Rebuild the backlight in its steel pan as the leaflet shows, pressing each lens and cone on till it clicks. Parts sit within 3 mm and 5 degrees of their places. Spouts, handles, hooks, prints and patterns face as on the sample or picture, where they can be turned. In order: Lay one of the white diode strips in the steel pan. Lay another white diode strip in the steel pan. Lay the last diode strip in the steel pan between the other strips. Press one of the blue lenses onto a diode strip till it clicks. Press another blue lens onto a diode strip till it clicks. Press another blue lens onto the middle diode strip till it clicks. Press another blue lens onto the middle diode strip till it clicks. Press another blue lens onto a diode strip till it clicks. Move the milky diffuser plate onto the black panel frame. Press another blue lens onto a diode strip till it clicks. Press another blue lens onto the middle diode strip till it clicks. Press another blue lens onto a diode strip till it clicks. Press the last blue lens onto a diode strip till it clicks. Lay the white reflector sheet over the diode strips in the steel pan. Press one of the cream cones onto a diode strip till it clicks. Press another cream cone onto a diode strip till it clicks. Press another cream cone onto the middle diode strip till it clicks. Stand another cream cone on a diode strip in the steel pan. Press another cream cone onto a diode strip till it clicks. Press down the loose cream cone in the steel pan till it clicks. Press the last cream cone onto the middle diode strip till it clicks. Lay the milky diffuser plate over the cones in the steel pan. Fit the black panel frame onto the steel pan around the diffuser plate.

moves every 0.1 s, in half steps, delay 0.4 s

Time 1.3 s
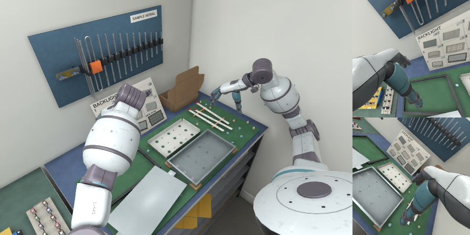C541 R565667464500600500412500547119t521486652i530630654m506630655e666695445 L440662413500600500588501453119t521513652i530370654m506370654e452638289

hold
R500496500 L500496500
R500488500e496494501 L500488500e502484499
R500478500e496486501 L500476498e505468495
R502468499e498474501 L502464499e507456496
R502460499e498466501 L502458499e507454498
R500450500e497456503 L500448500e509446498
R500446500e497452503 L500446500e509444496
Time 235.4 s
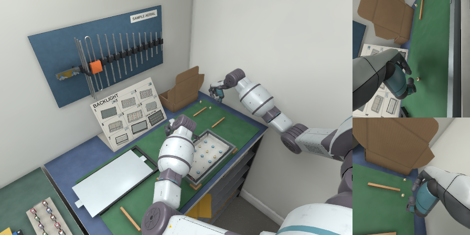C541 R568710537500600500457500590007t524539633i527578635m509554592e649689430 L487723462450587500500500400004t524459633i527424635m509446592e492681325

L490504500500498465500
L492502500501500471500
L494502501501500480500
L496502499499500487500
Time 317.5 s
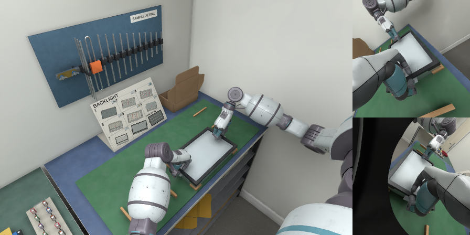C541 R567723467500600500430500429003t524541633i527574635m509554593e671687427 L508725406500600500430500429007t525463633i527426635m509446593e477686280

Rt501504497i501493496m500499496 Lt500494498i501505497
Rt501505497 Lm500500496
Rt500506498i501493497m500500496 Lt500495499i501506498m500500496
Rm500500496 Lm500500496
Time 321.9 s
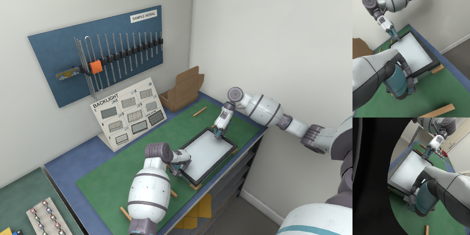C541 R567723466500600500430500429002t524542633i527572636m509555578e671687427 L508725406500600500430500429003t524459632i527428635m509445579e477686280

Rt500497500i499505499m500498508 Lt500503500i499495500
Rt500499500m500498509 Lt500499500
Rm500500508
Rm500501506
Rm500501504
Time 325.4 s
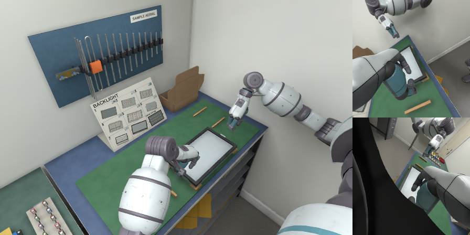C541 R579693454500600500430500429009t524537633i526579635m509554592e686678428 L513695387500600500430500429009t524463633i526421635m509446593e469676267

done
